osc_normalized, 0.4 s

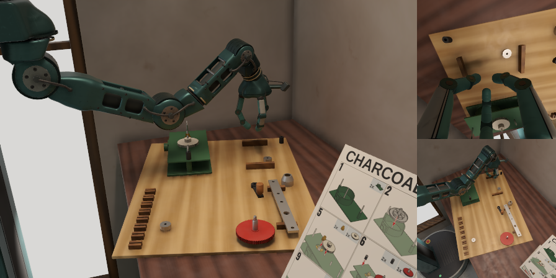R 669 88 106, -2 -4 -100, -82 -57 4, 26, tips 0 -21 153, 18 11 153, -18 11 152. Base. Camera 241 -1107 562, 21 91 -37, 97 -25 -5

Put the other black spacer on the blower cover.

[0.131, 0.062, -0.052, 0.026, -0.085, -0.001, 0.65, 0.000, 0.000, 0.000, 0.000, 0.000, 0.000, 0.000, 0.000, 0.000, 0.000, 0.000, 0.000]
